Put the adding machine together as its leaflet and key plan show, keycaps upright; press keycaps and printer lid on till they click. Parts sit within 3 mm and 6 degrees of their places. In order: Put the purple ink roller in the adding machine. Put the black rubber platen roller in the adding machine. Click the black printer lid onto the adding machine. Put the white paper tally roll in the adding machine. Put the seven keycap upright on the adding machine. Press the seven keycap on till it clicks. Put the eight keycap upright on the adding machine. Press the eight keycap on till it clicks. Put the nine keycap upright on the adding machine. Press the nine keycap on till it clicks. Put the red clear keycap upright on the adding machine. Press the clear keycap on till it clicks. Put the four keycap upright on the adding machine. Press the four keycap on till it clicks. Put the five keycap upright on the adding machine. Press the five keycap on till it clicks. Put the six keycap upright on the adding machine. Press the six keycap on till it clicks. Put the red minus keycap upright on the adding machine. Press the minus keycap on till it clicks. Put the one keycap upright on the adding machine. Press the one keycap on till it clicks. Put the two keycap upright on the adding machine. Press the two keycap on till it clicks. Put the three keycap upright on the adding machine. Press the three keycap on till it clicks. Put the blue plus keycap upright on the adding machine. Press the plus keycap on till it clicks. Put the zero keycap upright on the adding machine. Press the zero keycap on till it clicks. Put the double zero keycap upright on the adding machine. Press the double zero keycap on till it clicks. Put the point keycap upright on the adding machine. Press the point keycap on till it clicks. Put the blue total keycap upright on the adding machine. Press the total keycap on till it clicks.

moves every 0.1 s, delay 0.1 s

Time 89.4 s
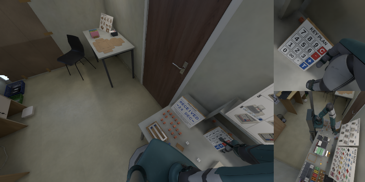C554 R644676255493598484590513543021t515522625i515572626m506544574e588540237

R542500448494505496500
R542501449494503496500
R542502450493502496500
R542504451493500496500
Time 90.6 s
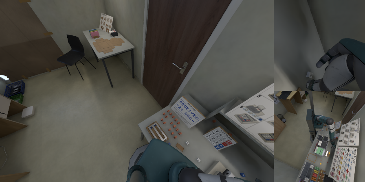C554 R693690206523583449584509553021t515522625i515572626m506544574e617564220

R524523488487490493500
R517516492490493495500
R511511495493496496500
R506506498497498498500
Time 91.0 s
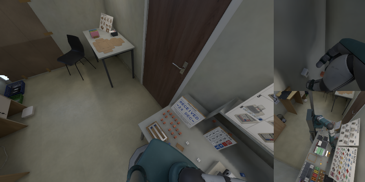C554 R705700199539569438576513563021t515522625i515572626m506544574e625579217

hold
hold
hold
R500500500
R499498500
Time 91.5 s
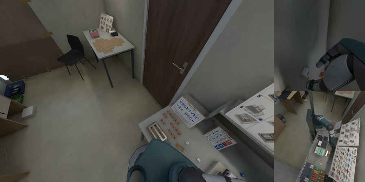C554 R706701199540567438576514564021t515522625i515572626m506544574e626580217

R495491503499499500500
R489482508498497501500
R482475513499497500500
R477474516501498499500
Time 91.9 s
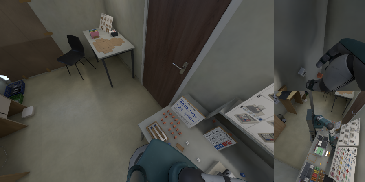C554 R702695202542566438574515566021t515522625i515572626m506544574e623573219

R478478516
R482483513501498500500
R488488509
R492492506
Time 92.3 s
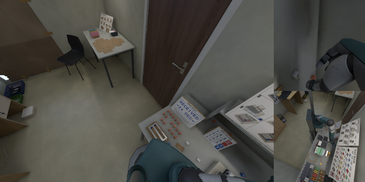C554 R694687208544567440573513567021t515522625i515572626m506544574e617564222

R496496503
hold
hold
R508507494
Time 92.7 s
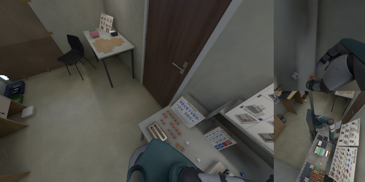C554 R693686208544567440573513568021t515522625i515572626m506544574e616563222

R517515488500502501500
R526524484500503501500
R531530482500503501500
R530533481500503500500
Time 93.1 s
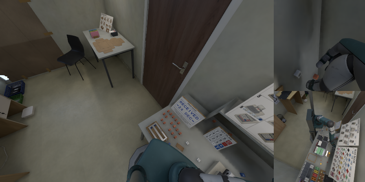C554 R703695202541568439575514565021t515522625i515572626m506544574e623573219

R528532481
R522527484500502499500
R515521488500502499500
R509516493
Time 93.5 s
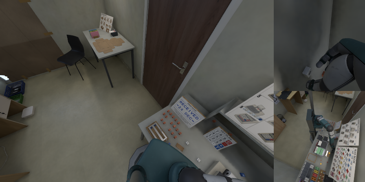C554 R711705196539567437577514563021t515522625i515572626m506544574e628585216

R506511496
R503506498
hold
hold
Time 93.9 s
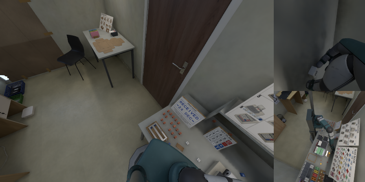C554 R713709194539567437577514562021t515522625i515572626m506544574e630591215

Rt500507500i500494500
hold
Rt500507500
R500500500t500506500i500494500
Rt500505500i500494500
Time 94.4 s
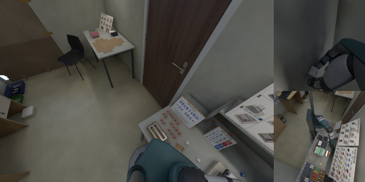C554 R713709194539567437577514562012t515528625i515567626m506543574e630591215

Rt500506500i500494500
Rt500503499i500497499
Rt501506498i501494498m500500498
Rt500507497i501492497m500500497
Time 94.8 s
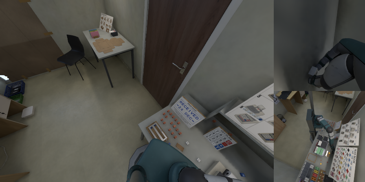C554 R713709194539567437577514562007t515532625i515564626m506544574e630591215

Rt500508498i501492498
Rm500500497
Rt501508498m500500497
Rm500500497
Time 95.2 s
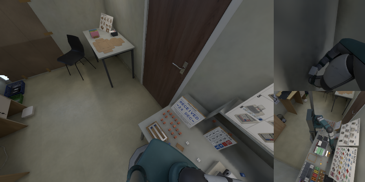C554 R713709194539567437577514562006t515532625i515563626m506544571e630591215

R499498501
R497488503i501492498m500500497
R493476508500499500500
R482470520500497501500
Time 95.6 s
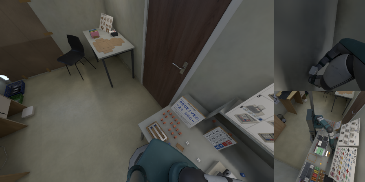C554 R713708194539567437577514562006t515533624i515563626m506544568e629589215

R472470531500495503500t500507498m500500497
R466472537500494504500
R464474539500493504500
R463475542500492504500
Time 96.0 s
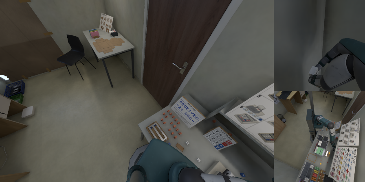C554 R703696206541568440573515567006t515533624i515563626m506544565e623574220

R461476544500492504500
R460479545500491504500
R459481546499489504500
R458483548499488504500
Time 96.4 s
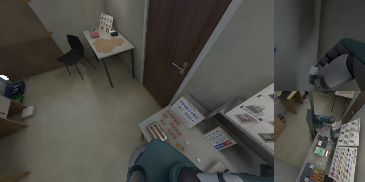C554 R686685226545570445562519576006t515533624i515563626m506544564e611557231

R458484549499487504500
R458485549499487504500
R458486549498486504500
R457488550498484503500
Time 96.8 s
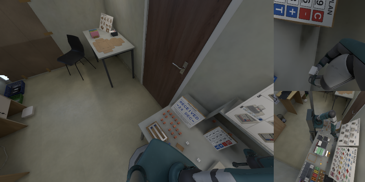C554 R669678246551572453546524586006t515533624i515563626m506544564e599548240

R456489550498483503500
R456490550498483503500
R457490551498482504500
R457490551497482503500
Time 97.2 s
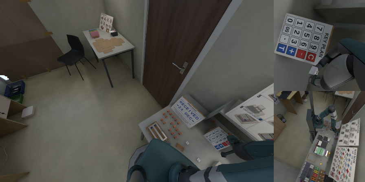C554 R652673265559572463524528593006t515533624i515563626m506544564e588542246

R456491551497481503500
R455491550498481503500
R454491551498481503500
R454491551498481503500
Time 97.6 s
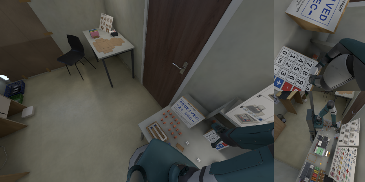C554 R638670283564573475501532595005t515533624i515563626m506544564e579539250

R453492550498481502500
R452492549498481502500
R451493548498482503500
R448495546499484503500
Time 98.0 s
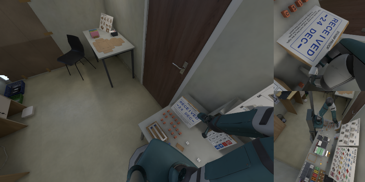C554 R620666303566574489476535590005t515533624i515563626m506544564e570536253

R446498544500485503500
R447499542501487504500
R449499539501488504500
R456499533500490503500
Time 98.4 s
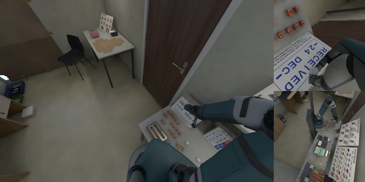C554 R599665322564577504454534582005t515533624i515563626m506544564e562537258

R464499526500492502500
R478500516
R489500507500498501500
hold
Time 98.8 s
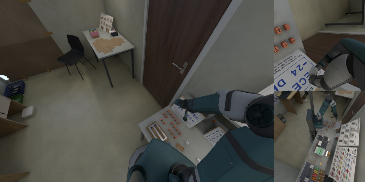C554 R588665331561578509446533578005t515533624i515563626m506544564e559537261

hold
hold
hold
B498500497
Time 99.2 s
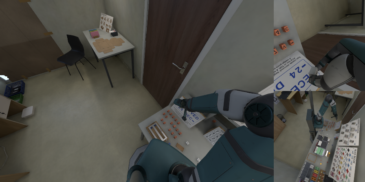C554 R587664332561579510446533577005t515533624i515563626m506544564e559537261

B491500488
B481500475
B471501462
R500499498 B463502450
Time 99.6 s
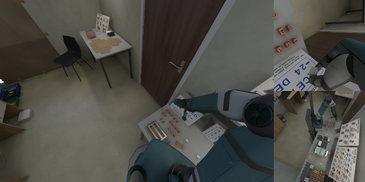C554 R587665331561579509446533577005t515533624i515563626m506544564e559537262

B455502440
B449503433
R500499499501501500500 B444504426
B441504421
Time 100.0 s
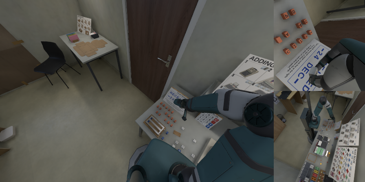C554 R587665331561579510446533577005t515533624i515563626m506544564e559537264

R501500500500500500500 B439504421
B440504421
B442504424
B447504430
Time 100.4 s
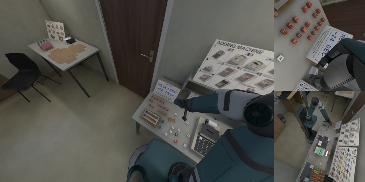C554 R587664332561578510446533578005t515533624i515563626m506544564e559537261

B452503437
R500500500 B460502448
R500501501 B468502459
B478501471
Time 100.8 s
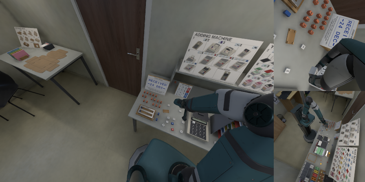C554 R587664332561578510446533578005t515533624i515563626m506544564e559537262

R500500501 B488501485
R499500501
hold
hold
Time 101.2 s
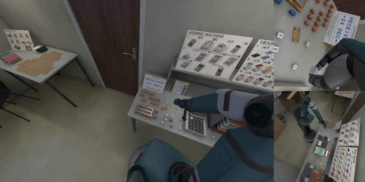C554 R587664332561579510446532578005t515533624i515563626m506544564e559537261

hold
hold
hold
R504509509502500500500 B500500500
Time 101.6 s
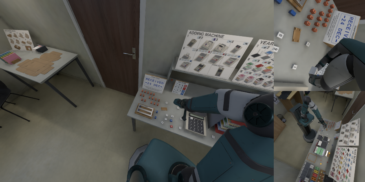C554 R587665331561579510446533578005t515533624i515563626m506544564e559537261

R507518519504501499500
R512529530506501499500
R514535537507501498500
R515539541508500497500
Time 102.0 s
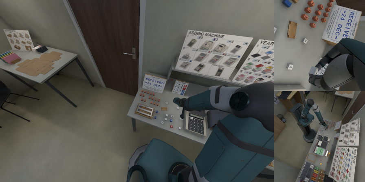C554 R591675343563577514448528581005t515533624i515563626m506544564e564546276

R515539542508500497500
R515540542508500497500
R514540542509500497500
R511540539509500497500
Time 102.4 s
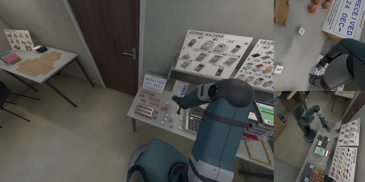C554 R598691360566572522449521583005t515533624i515563626m506544564e570564293

R508539535508499497500
R504533527507499498500
R502527519506499498500
R500520510504500499500
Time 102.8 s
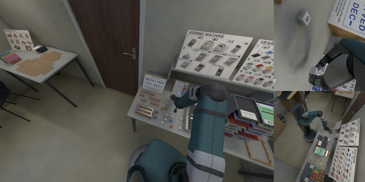C554 R602705372568568529449515585005t515533624i515563626m506544564e573581302

R499515504
R498508501
hold
hold
